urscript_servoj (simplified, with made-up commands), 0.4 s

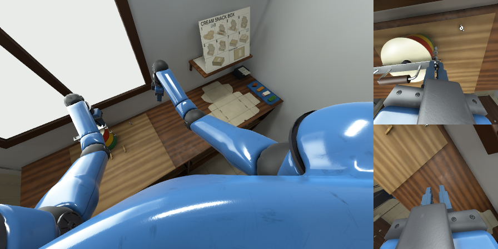R joints -18 47 61 10 -101 -58, 669 15 317, 6 21 -98, 98 -20 1, 20. L joints 20 39 62 0 -101 -21, 623 412 235, 1 0 -100, -2 -100 0, 10. Torso joints 825. Base. Camera 94 -17 933, 48 -13 -87, -25 -97 0
right: servoj([-0.3105, 0.8284, 1.0622, 0.1827, -1.7690, -1.0151])
right: rq_move(201)
left: servoj([0.3499, 0.6837, 1.0896, 0.0048, -1.7669, -0.3652])
left: rq_move(227)
set_torso([0.825])
set_base([0.000, 0.000, 0.0000])

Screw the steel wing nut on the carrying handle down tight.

right: servoj([-0.3108, 0.8289, 1.0613, 0.1825, -1.7687, -1.0149])
left: servoj([0.3511, 0.6829, 1.0900, 0.0061, -1.7678, -0.5069])
left: rq_move(228)
set_base([0.000, 0.000, -0.0001])
